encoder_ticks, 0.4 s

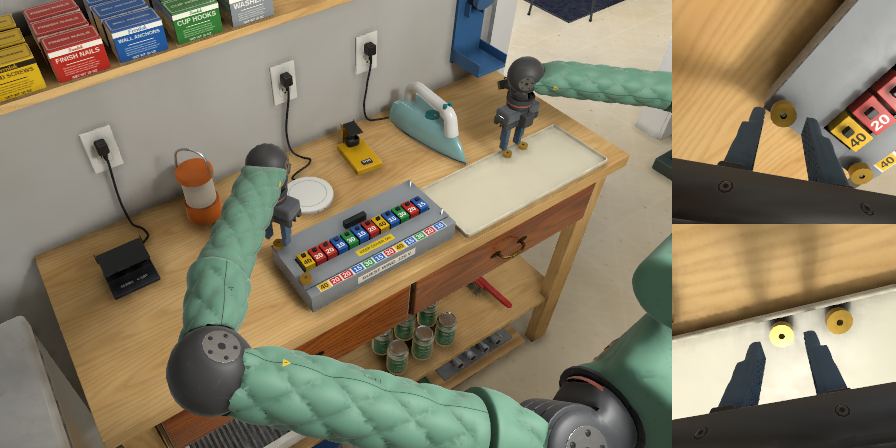R joints 104 61 -96 107 -82 93 -131, 738 -361 53, 0 0 -100, -4 -100 0, 38. L joints 129 51 -127 102 -69 81 157, 772 344 96, 0 0 -100, -90 -44 0, 36. Torso joints 512. Base. Camera -67 719 1066, 59 -37 -72, -56 -83 -3
3227,2740,960,3271,1112,3111,558,38,3515,2630,607,3206,1268,2969,3840,36,512,0,0,2048

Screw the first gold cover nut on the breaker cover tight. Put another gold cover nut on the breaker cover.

3202,2740,955,3277,1093,3089,563,38,3498,2632,604,3211,1255,2953,3844,18,512,0,0,2048
